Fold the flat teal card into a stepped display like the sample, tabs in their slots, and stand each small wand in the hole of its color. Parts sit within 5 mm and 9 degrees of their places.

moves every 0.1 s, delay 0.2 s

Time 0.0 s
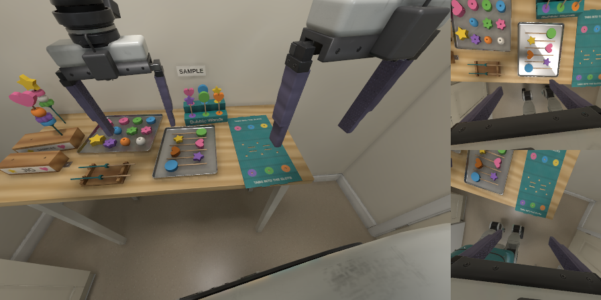C548 R537547299500600500597500525128e604478264 L451561320500600500597500525128e401503265

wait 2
R499500499499501501500
R497500497498503503500
R495501496498505505500e504501496
R492500494497506507500e505501494
R490499493495508509500e506503494
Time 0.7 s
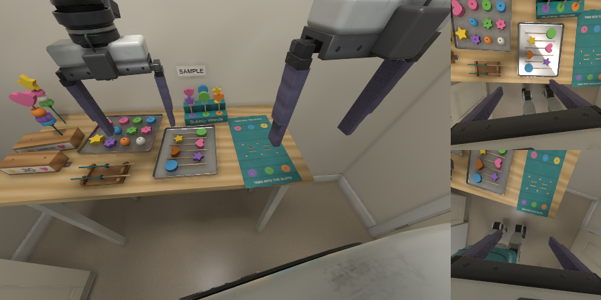C548 R537547298497600498598504522128e605479264 L451561320500600500597500525128e401503265

R487498492494510511500e508504493
R485496491493512513500e509505492
R482494491491514515500e511506491
R480490492490517516500e512508490
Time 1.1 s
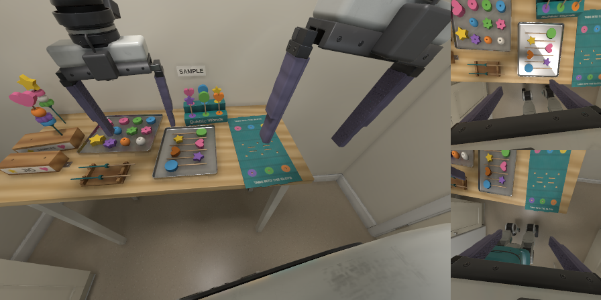C548 R532546294481598492598519508128e608480261 L451561320500600500597500525128e401503265

R478486494488518518500e513509489
R476481496487520521500e514511489
R475476500485522522500e515512489
R476470504483523524500e515514489
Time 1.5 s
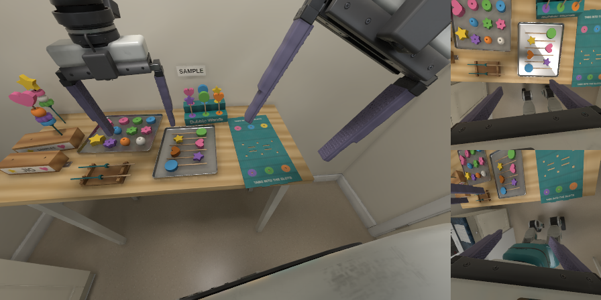C548 R522541291453587485587543477128e613483256 L451561320500600500597500525128e401503265

R478465509480524525500e516516489
R482460515477525527500e516518490
R487455521475525528500e516520490
R494453528472526529500e516522491
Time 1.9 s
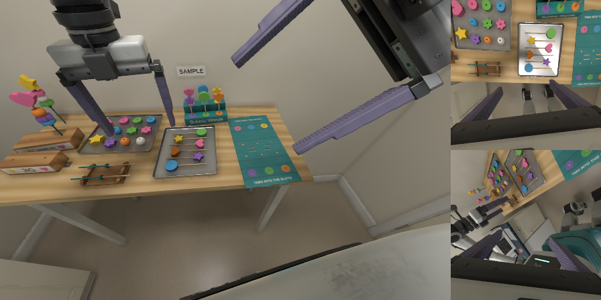C548 R512527294420559488552557436128e620489251 L451561320500600500597500525128e401503265

R502454535468526530500e516524492
R511458542465525531500e515525494
R520465547462523531500e514526496
R527475551459522532500e513528498
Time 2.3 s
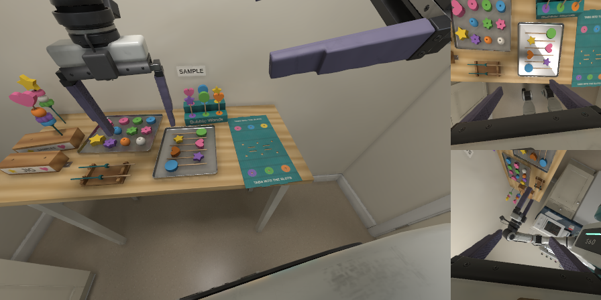C548 R511506308401515508497529404128e626498247 L451561320500600500597500525128e401503265

R532488554455520532500e512529500
R533505553452517531500e510530503
R530523550449514530500
R524540544446512529500
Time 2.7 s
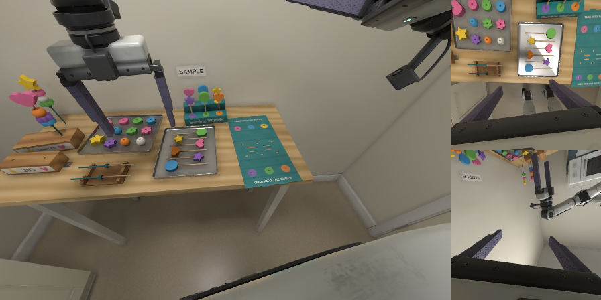C548 R524498331410484540470456416128e632510246 L451561320500600500597500525128e401503265

R516553535444510527500
R509553524448509522500e504529511
R506538514458509515500e503526510
R508518506468509508500e501516507
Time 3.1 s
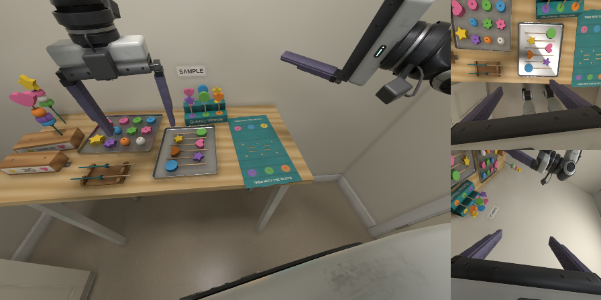C548 R532514347424491564489404474128e635521249 L451561320500600500597500525128e401503265

R513505502475510504500e500510505
R515499497479510502500e500509505
R516498493481510501500e499508507
R517498489481510500500e499506508
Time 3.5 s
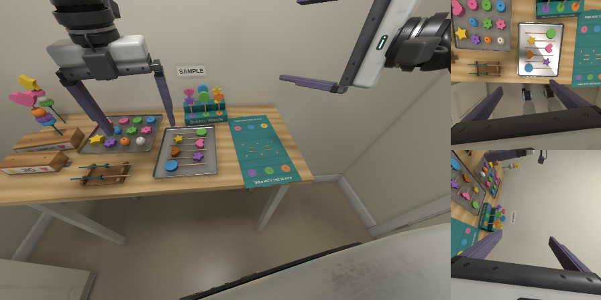C548 R537524351434518573507405531128e636529252 L451561320500600500597500525128e401503265

R518499484482511500500e500505508
R520500480483511500500e499504508
R521500477483511499500
R522501474484511498500
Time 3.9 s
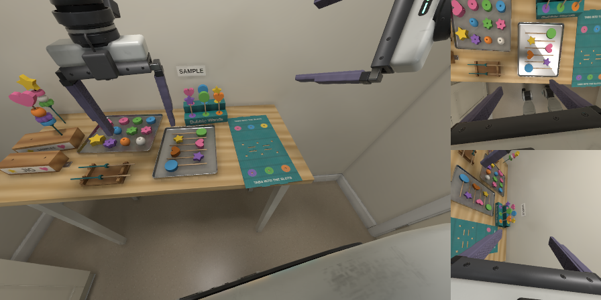C548 R544523345445539574516417554128e635532255 L451561320500600500597500525128e401503265

R524501471485511498500
R526501469486512497500
R528501467487512496500
R528502467488512495500
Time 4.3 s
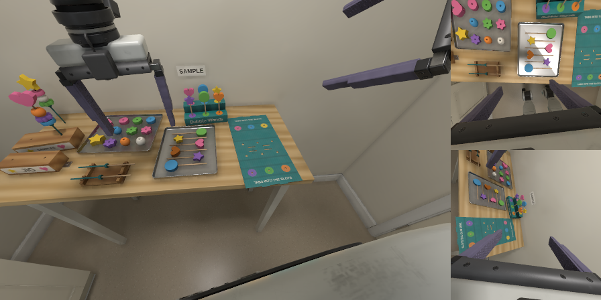C548 R555523332459557571525432569128e635533258 L451561320500600500597500525128e401503265

R525504467487511495500e494495514
R510508469485506494500e492487522 Le500500500
R486513478483498493500e486481532
R466516486482492493500e480475539
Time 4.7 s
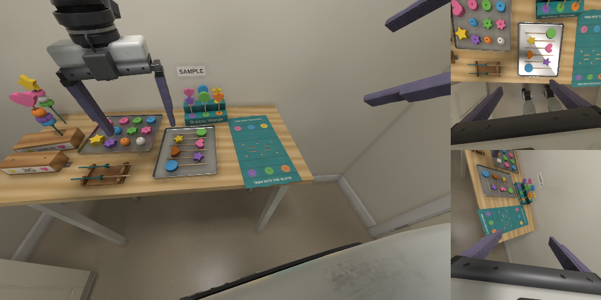C548 R565525317474572565533444576128e633532262 L451561320500600500597500525128e401504265

R457517493484489494500e477475536
R458518493485489495500e478480531
R463518491486491495500e478481526
R467517490487493495500e478481522
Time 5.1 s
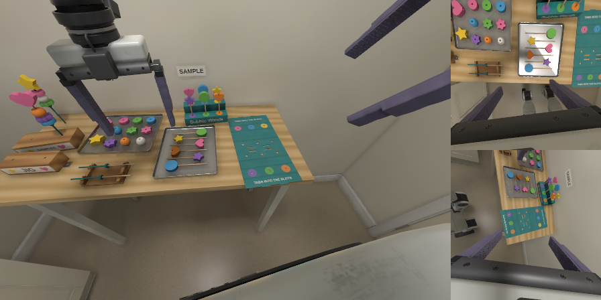C548 R551532312475588541518462591128e626522277 L451561320500600500597500525128e401503265

R471516489488494494500e479482519
R476516489490495494500e479484516
R479515489491496494500e480485513
R483514490492498494500e480485511
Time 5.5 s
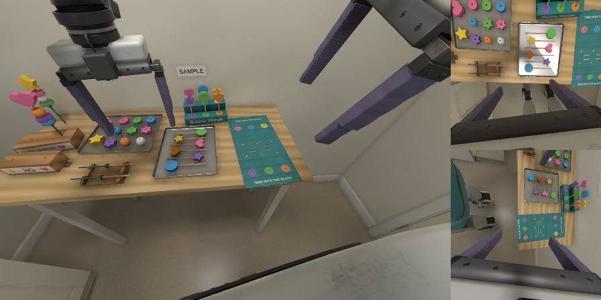C548 R537539307481596520506480598128e615514288 L451561320500600500597500525128e401503265

R486512491493499494500e482486509
R488511492494499494500e483488508
R490510493495499495500e485489506
R492508494495500495500e487490505
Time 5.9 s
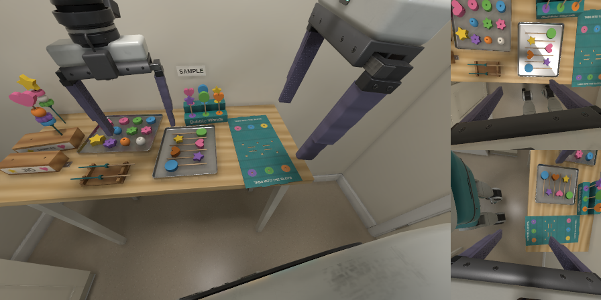C548 R529545303491599508501492600128e606507293 L451561320500600500597500525128e401503265

R494507495496500496500e489493504
R496506496498500497500e492495503
R497504497498500498500e494496502
R498502498499500498500
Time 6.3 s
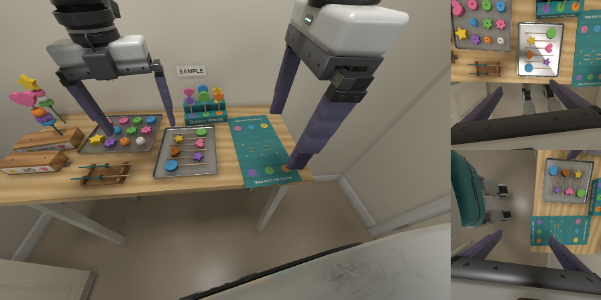C548 R526549300498600501501499600128e600502295 L451561320500600500597500525128e401503265

R499501499
R500501500500500500500
hold
hold
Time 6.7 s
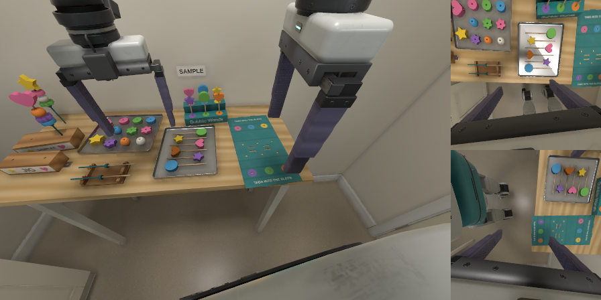C548 R525550300500600500501500600128e598501296 L451561320500600500597500525128e401503265

hold
B500500499
B500500492
B500500480
R501500500 B500500466
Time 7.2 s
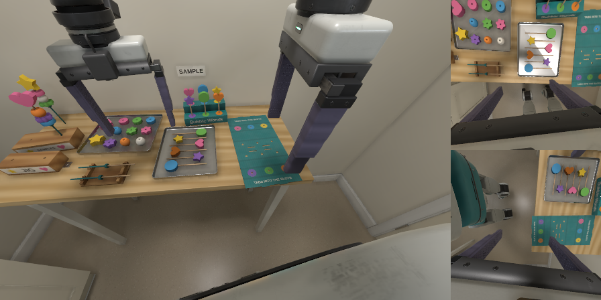C548 R525550300500600500501500600128e598501296 L451561320500600500597500525128e401503265

L502500500 B500500455
B500500446
B500500438
R501500500 L500500501 B500500431
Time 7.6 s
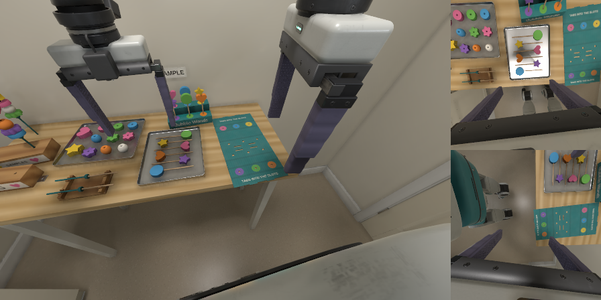C548 R526550300500600500501500600128e596501298 L451561320500600500597500525128e400503263

B500500427
L501500500 B500500426
B500500426
B500500429
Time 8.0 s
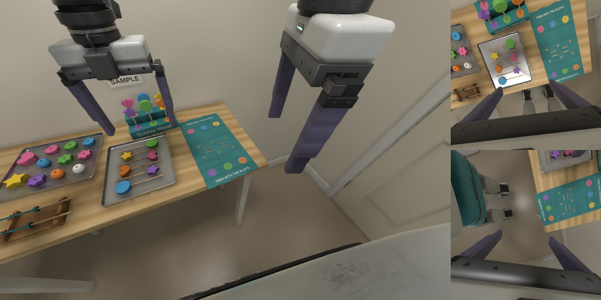C548 R526550300500600500501500600128e596501299 L451561321500600500597500525128e400503262

B500500434
B500500441
B500500449
L499500500 B500500460
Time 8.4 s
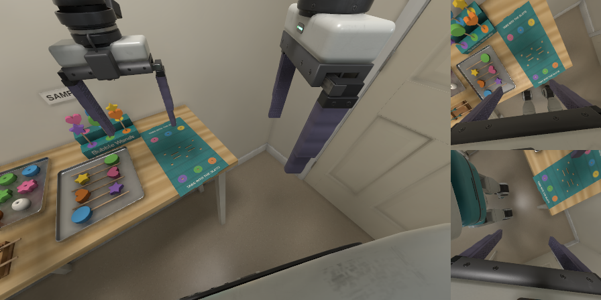C548 R526550300500600500501500600128e596501298 L451561321500600500597500525128e400503263

B500500471
R499500500 B500500484
R498500500 L498500499 B503500495
B513500500
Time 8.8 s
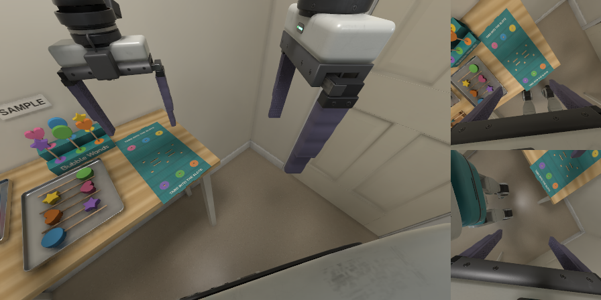C548 R526550300500600500501500600128e598501297 L451561321500600500597500525128e401503264

B529500501
B543500500
R500501503 B549500500
B546500500
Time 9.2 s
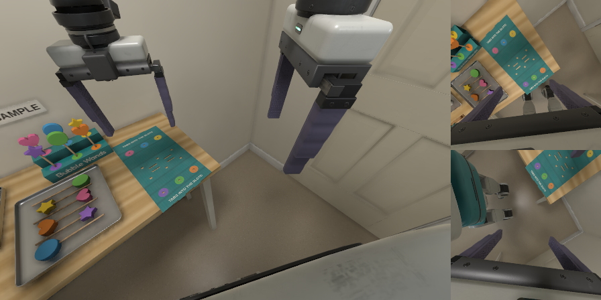C547 R525550300500600501501499600128e599501294 L450561320500600501597500525128e401504263

B536500500
B521500500
B506500503
B499500513
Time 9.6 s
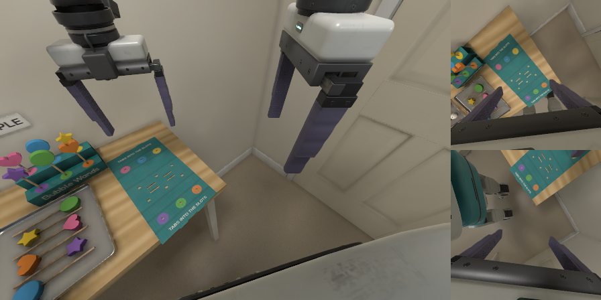C548 R525550299500600500501500600128e599501294 L451561320500600500597500525128e401503263

B498500528
R498500501 B499500543
L498501501 B500500554
B501500563
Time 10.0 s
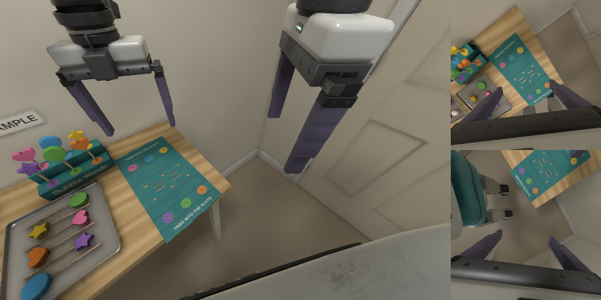C547 R525550300500600500501500600128e599501295 L451561320500600500597500525128e402503267

B501500568
B500500568
B500500565
B500500558
